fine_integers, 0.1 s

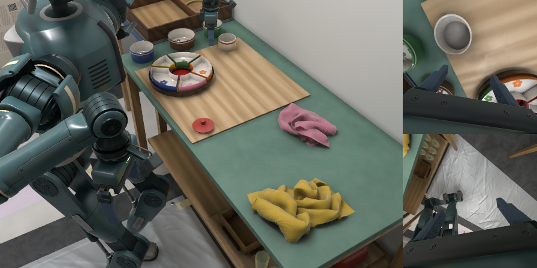R 304 -372 328, 0 0 -100, 0 -100 0, 110. L 255 658 92, 0 0 -100, 17 -99 0, 90. Base. Camera 598 -861 994, -19 71 -68, 97 23 -3
30405,-37218,32811,31415,4,4,11000,25465,65791,9205,31258,2687,-2,9024,0,0,0

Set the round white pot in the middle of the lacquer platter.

30405,-37219,32813,31412,3,1,11000,28878,69916,9154,31330,2677,48,9024,-14,-10,-1
